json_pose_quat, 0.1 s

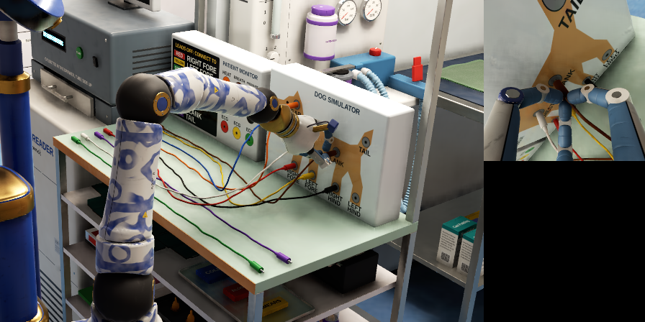R 648 127 138, 80 1 -61, -61 -3 -80, 7, tips 0 -11 133, 10 8 133, -9 7 134. Base. Camera -536 -1068 842, 57 72 -40, 80 -60 5
{"arm": {"position": [0.648, 0.127, 0.138], "rotation": [0.313, -0.644, 0.623, -0.315], "gripper": 0.007, "thumb": [0.000, -0.011, 0.133], "index": [0.010, 0.008, 0.133], "middle": [-0.009, 0.007, 0.134]}, "base": [0.000, 0.000, 0.000]}

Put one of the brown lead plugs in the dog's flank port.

{"arm": {"position": [0.655, 0.126, 0.139], "rotation": [0.325, -0.637, 0.617, -0.327], "gripper": 0.004, "thumb": [0.000, -0.011, 0.132], "index": [0.008, 0.005, 0.132], "middle": [-0.008, 0.005, 0.132]}}
